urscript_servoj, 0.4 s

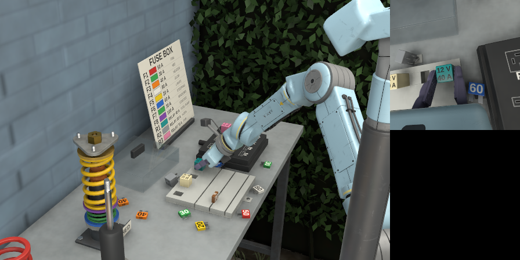R joints 17 49 26 94 54 17 75, 716 87 39, 52 48 -71, 67 -74 -1, 33. Torso joints 395. Base. Camera -517 670 819, 82 -37 -44, -40 -91 1
servoj([0.2968, 0.8560, 0.4489, 1.6386, 0.9415, 0.2924, 1.3057])
rq_move(137)
set_torso([0.395])
set_base([0.000, 0.000, 0.0000])

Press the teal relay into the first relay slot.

rq_move(255)
set_base([0.000, 0.000, -0.0003])
